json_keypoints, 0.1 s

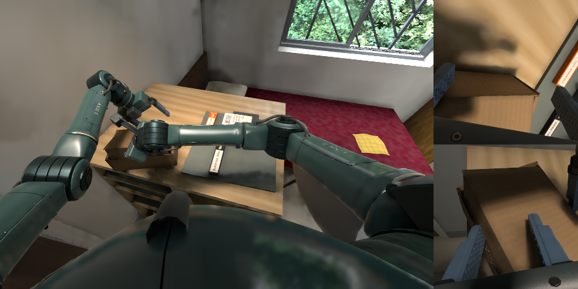R 508 187 113, 51 57 -64, 86 -41 32, 50. L 644 122 94, 11 -48 -87, -5 -88 48, 110. Base. Head -12 50. Camera 104 -16 540, 63 -13 -77, -21 -98 0
{"right": {"points": [446.5, 118.0, 190.3, 477.5, 201.0, 102.0, 537.6, 172.3, 124.1]}, "left": {"points": [631.2, 179.7, 198.6, 640.9, 64.8, 125.6, 647.7, 178.6, 63.1]}, "base": [0.0, 0.0, 0.000], "head": [-0.208, 0.874]}

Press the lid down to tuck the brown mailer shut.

{"right": {"points": [446.5, 118.0, 190.3, 477.7, 200.9, 102.1, 537.4, 172.4, 124.1]}, "left": {"points": [631.3, 179.8, 198.7, 641.0, 64.8, 125.7, 647.8, 178.6, 63.2]}, "base": [0.0, 0.1, 0.000]}
